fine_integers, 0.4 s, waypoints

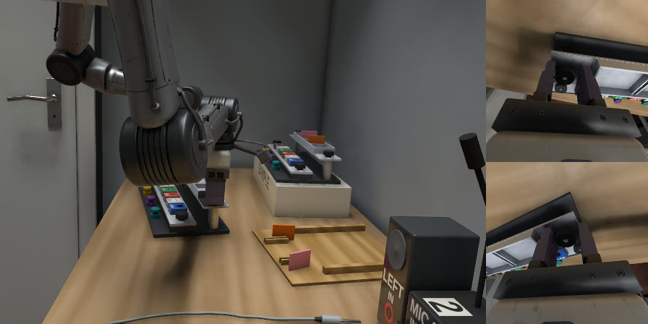R 271 42 82, -1 0 -100, -29 -96 0, 34. L 289 367 82, 0 0 -100, -9 -100 0, 34. Camera -14 -864 362, 35 91 -21, 94 -34 6
27099,4182,8155,-31044,4635,89,3416,28893,36743,8178,31364,-1389,13,3428

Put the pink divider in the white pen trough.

23843,1114,12155,-31097,4638,24,3416,29402,32299,12178,31329,-1412,-48,3428
